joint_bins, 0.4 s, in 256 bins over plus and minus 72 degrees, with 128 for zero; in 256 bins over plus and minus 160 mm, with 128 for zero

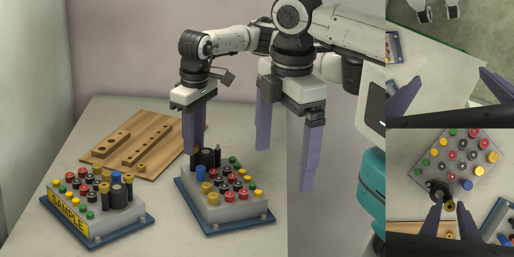R joints 79 77 -67 110 -88 102 -88, 395 -398 123, 0 0 -100, 86 51 0, 31. L joints 139 13 -111 75 -43 97 -125, 437 57 343, 0 0 -100, 0 100 0, 128. Torso joints 321. Base. Camera 946 826 894, -36 -80 -47, -91 40 1

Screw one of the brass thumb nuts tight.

126 128 130 128 128 128 53 62 128 128 128 128 128 128 128 255 128 128 128 128
